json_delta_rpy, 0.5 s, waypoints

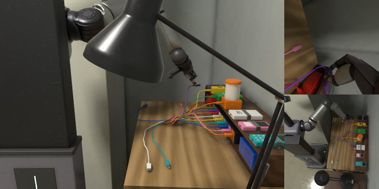R 328 -605 118, -4 -59 -81, 100 -7 0, 3, tips 12 28 104, 14 49 105, 6 38 53, -8 36 47. Base. Camera -808 -349 392, 96 1 -28, 0 -100 -1

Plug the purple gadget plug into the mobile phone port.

{"arm": {"position": {"x": 20.8, "y": -28.5, "z": -11.8}, "rotation": {"roll": -0.1, "pitch": 0.0, "yaw": 2.6}, "grip": 0.00, "thumb": {"thumb_x": 2.1, "thumb_y": 10.2, "thumb_z": -3.0}, "index": {"index_x": 0.8, "index_y": -8.4, "index_z": -3.0}, "middle": {"middle_x": 0.0, "middle_y": 0.0, "middle_z": -0.1}, "ring": {"ring_x": 0.0, "ring_y": -0.7, "ring_z": -0.3}}, "base": {"forward": 0.0, "left": 0.1, "turn_left": 0.0}}
